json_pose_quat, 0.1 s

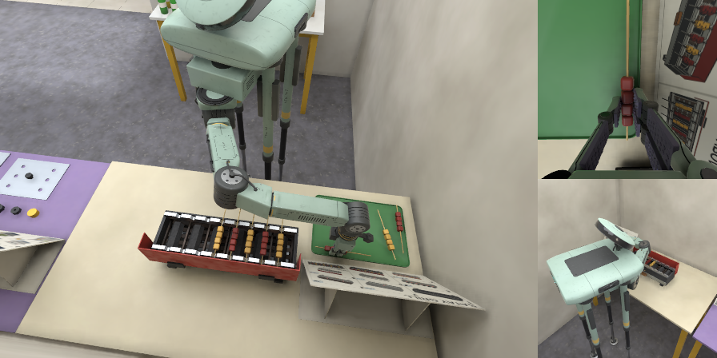R 442 556 36, 0 0 -100, 97 24 0, 18. Base. Camera 864 457 985, -52 -21 -83, -40 92 2
{"arm": {"position": [0.442, 0.556, 0.036], "rotation": [0.002, 0.615, 0.788, 0.000], "gripper": 0.018}, "base": [0.000, 0.000, 0.000]}

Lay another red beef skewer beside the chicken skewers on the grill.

{"arm": {"position": [0.445, 0.550, 0.078], "rotation": [0.002, 0.605, 0.796, 0.000], "gripper": 0.014}}
